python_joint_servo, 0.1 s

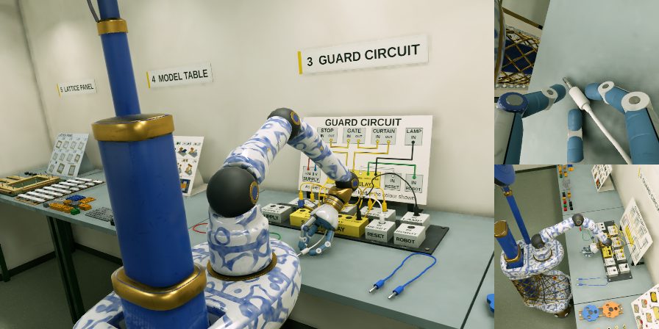R joints -15 69 -25 79 32 90 -5, 414 52 758, -73 23 -64, 61 -19 -77, 28, tips 0 -23 147, 20 8 146, -19 9 146. Torso joints 499. Base. Camera -563 -576 1322, 74 63 -24, 62 -78 -12
arm.servo_j([-0.264, 1.208, -0.432, 1.375, 0.555, 1.575, -0.080])
arm.gripper.move(0.028)
arm.move_thumb(0.000, -0.023, 0.147)
arm.move_index(0.020, 0.008, 0.146)
arm.move_middle(-0.019, 0.009, 0.146)
torso.move(0.499)
base.move(0.000, 0.000, 0.000)

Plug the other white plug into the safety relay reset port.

arm.servo_j([-0.264, 1.213, -0.430, 1.376, 0.556, 1.568, -0.080])
arm.gripper.move(0.030)
arm.move_thumb(0.000, -0.022, 0.147)
arm.move_index(0.018, 0.012, 0.147)
arm.move_middle(-0.019, 0.012, 0.147)
